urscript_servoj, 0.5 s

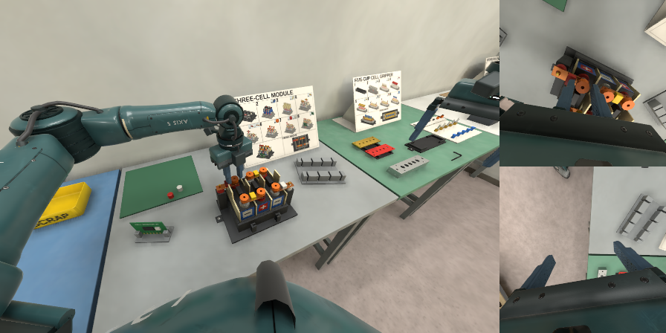R joints 121 63 -101 89 -77 107 -108, 451 -387 297, -1 -1 -100, 71 70 -1, 110. L joints 92 28 -92 93 -88 88 108, 477 94 134, 0 -1 -100, 68 -73 0, 31. Torso joints 414. Base. Camera 113 8 499, 75 8 -66, 10 -99 0
servoj([2.1033, 1.1017, -1.7611, 1.5552, -1.3368, 1.8685, -1.8824]) # right
rq_move(0) # right
servoj([1.6085, 0.4953, -1.6108, 1.6293, -1.5342, 1.5402, 1.8784]) # left
rq_move(184) # left
set_torso([0.414])
set_base([0.000, 0.000, 0.0000])

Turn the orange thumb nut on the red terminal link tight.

servoj([1.6067, 0.4944, -1.6088, 1.6250, -1.5311, 1.5427, 2.3039]) # left
rq_move(215) # left
set_base([0.000, 0.000, -0.0001])
